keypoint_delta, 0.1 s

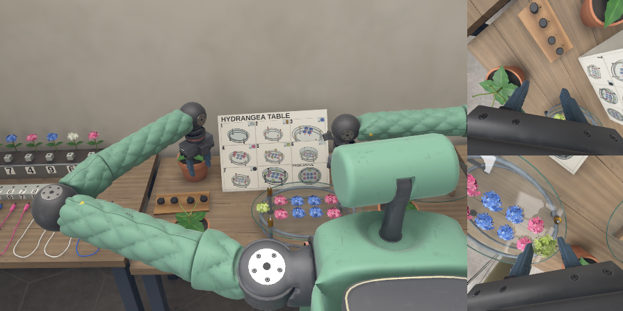R 292 985 1166, 1 100 0, 73 0 69, 47. L -182 936 1214, 0 100 0, 74 0 67, 60. Camera 1168, -4 59 81, 100 7 0

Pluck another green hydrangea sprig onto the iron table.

R457517527501500503495501496 L500500500500501501500501501
